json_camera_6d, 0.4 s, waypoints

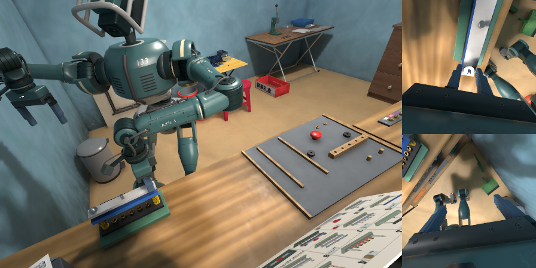R -536 -45 693, 13 79 60, -99 5 14, 110. L -168 160 640, 12 79 60, -44 -50 74, 32. Base. Camera 623, -13 -79 -60
{"right": {"position": [-0.536, -0.045, 0.693], "rotation": [-0.082, 0.612, -0.787, -0.989, 0.050, 0.142], "gripper": 0.110}, "left": {"position": [-0.168, 0.160, 0.640], "rotation": [-0.889, 0.357, -0.286, -0.441, -0.501, 0.745], "gripper": 0.032}, "base": [0.000, 0.000, 0.000]}

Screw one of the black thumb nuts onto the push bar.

{"right": {"position": [-0.536, -0.045, 0.693], "rotation": [-0.082, 0.612, -0.787, -0.989, 0.050, 0.142], "gripper": 0.110}, "left": {"position": [-0.165, 0.148, 0.633], "rotation": [-0.893, 0.352, -0.279, -0.432, -0.502, 0.750], "gripper": 0.038}, "base": [0.000, 0.000, 0.000]}
